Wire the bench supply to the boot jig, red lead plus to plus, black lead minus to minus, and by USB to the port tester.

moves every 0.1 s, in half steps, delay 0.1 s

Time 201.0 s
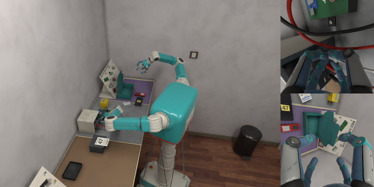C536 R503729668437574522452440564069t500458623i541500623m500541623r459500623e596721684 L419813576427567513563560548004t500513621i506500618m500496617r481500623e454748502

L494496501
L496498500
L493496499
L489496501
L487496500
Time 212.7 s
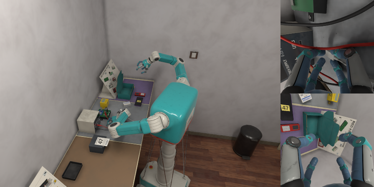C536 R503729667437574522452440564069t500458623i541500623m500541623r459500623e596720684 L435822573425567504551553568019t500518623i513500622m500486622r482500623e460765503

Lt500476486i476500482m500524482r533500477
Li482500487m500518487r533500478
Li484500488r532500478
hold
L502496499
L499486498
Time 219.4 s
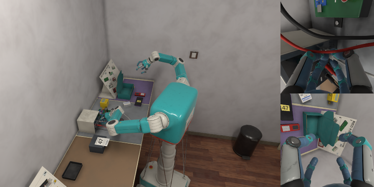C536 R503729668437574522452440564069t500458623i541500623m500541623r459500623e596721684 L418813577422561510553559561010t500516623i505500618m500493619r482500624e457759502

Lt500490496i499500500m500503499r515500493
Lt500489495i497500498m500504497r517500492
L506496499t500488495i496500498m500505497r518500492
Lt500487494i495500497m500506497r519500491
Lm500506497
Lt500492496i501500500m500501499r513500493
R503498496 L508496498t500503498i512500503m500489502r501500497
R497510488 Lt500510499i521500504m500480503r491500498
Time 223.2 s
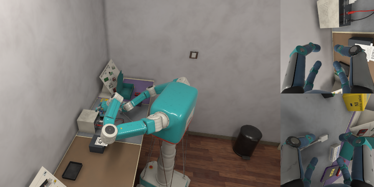C536 R462812620467567567543448574069t500459623i541500623m500541623r459500623e532768632 L428747533434572521570549553043t500529623i528500623m500472623r472500623e458719450

R498500505t500503500i497500500m500497500r504500500
R497500508t500510498i486500497m500486497r514500497
R495500509t500505500i495500500m500495500r505500500
R495500509i496500500m500496500r504500500
R498502510t500503500i496500500m500496500r504500500
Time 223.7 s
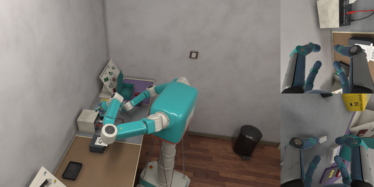C536 R461812622468567567543448574050t500468623i532500622m500532622r469500622e533768633 L428747533434572521570549553043t500529623i528500623m500472623r472500623e458719450

R498502510t500512496i482500495m500482495r518500495
R497502508t500503500i497500500m500497500r503500500
R495500509500498500500t500498501i503500502m500503502r496500502
R497500508r491500503
R497502508
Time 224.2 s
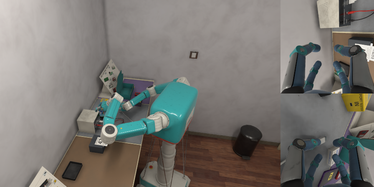C536 R460813624467567566542447574042t500471623i527500622m500527622r473500623e533768633 L428747533434572521570549553043t500529623i528500623m500472623r472500623e458719450

R497504508
R497502508i501500500
R498502510
R498502510
R497502508
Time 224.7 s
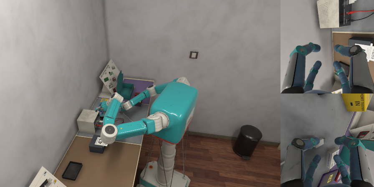C536 R459815627467567566542448574047t500469623i530500623m500530623r470500623e533769634 L428747533434572521570549553043t500529623i528500623m500472623r472500623e458719450

R498502505
R498504505
R498504505
R499502503501498502500
R501502502
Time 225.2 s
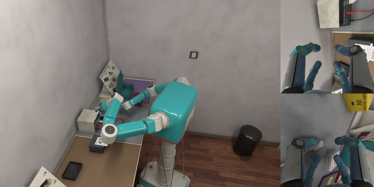C536 R458817629467567566542448574047t500469623i530500623m500530623r470500623e533769634 L428747533434572521570549553043t500529623i528500623m500472623r472500623e458719450

R501502502
R499502503
R501502502
R501504502
R500504500
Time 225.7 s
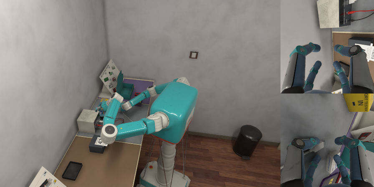C536 R457818629466567566542448574047t500469623i530500623m500530623r470500623e534769634 L428747533434572521570549553043t500529623i528500623m500472623r472500623e458719450

R502504499
R502504499
R502506499
R502506499
R502496499
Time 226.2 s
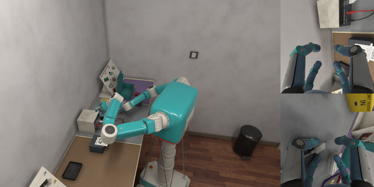C536 R457819629466566566542448574046t500470623i530500623m500530623r470500623e534770633 L428747533434572521570549553043t500529623i528500623m500472623r472500623e458719450

hold
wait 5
R502496499
hold
hold
R500496496501502497500
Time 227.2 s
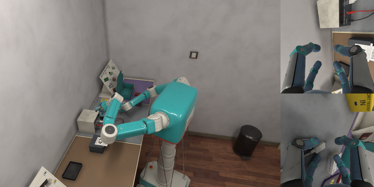C536 R457819629466567566542448574047t500470623i530500623m500530623r470500623e534770634 L428747533434572521570549553043t500529623i528500623m500472623r472500623e458719450

R501496493501504497500
R501496493
R500498496t500504500i495500500m500495500r504500500
R499502498t500512500i488500500m500487500r512500500
R502504499t500512500i488500500r512500500
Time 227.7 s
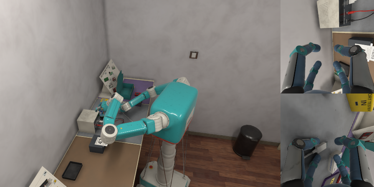C536 R457819628468567567543447573043t500471623i528500623m500528624r471500623e533770632 L428747533434572521570549553043t500529623i528500623m500472623r472500623e458719450

R502506499t500512500i487500500m500487500r513500500
R502504499t500505500i494500499m500493499r506500499
R502504499t500499499i494500499m500495499r500500499
R502506499t500508496i489500495m500489494r513500494
R502508499t500516491i479500488m500479487r524500487
